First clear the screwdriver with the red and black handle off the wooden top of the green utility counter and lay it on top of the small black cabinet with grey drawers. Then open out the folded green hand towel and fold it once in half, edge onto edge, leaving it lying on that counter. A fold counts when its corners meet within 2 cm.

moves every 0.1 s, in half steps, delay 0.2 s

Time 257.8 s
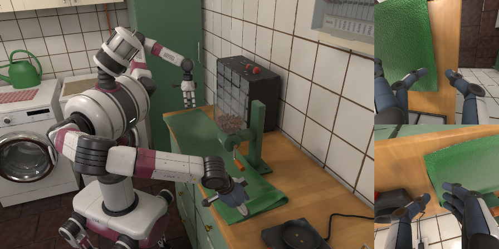C530 R539675419542588524474486596024t500478645i523520647m500520647r477520646e438604404 L491679625493599485480513597035t500527645i523398629m500474646r477397629e425586644

R536528512493506506500 L510528487508492502500
R519530507497502503500 L507530490
R512528503 L505526494
R504516500
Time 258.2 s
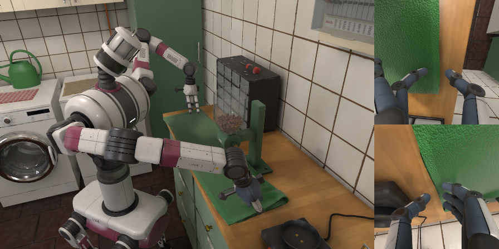C530 R548681422537591517479491597024t500478645i523520647m500520647r477520646e449610415 L493684622491599491474506596035t500527645i523398629m500474646r477397629e432585645

R500506500 L500504500
hold
hold
hold
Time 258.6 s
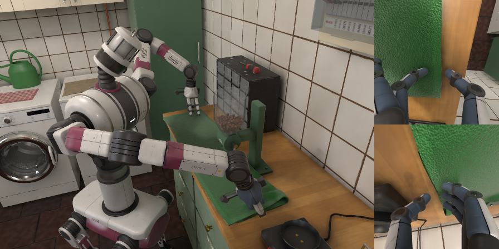C530 R548683422537591517479491597024t500478645i523520647m500520647r477520646e449611416 L493686622492599491474507596035t500527645i523398629m500474646r477397629e433585645

R502504501 L500502500
R502506501 L500504500
R501508503 L500506500
R502508501
R498506499 L502500501
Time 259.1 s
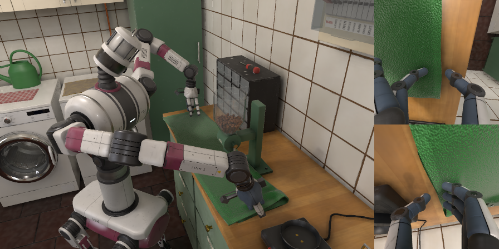C530 R549684422537591517479491597024t500478645i523520647m500520647r477520646e450612416 L493686622492599491474507596035t500527645i523398629m500474646r477397629e433586645

R495506498 L504500500m500501500
R489506495i500501500 L508502502
R483506494 L510502502
R481506493 L510502502
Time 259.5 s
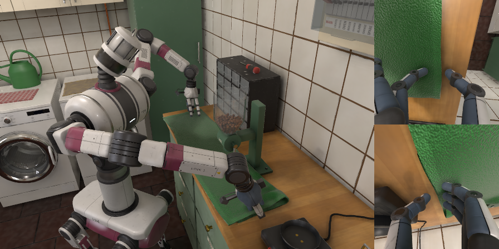C530 R548685422538591517479491597024t500478645i523519646m500520647r477520646e449611415 L494687622492599491474507596035t500527645i523398629m500475646r477397629e434586646

R481508493 L508502502
R481510493 L510502502m500500501
R480512491i500502501 L512502503
R480512491 L512502503
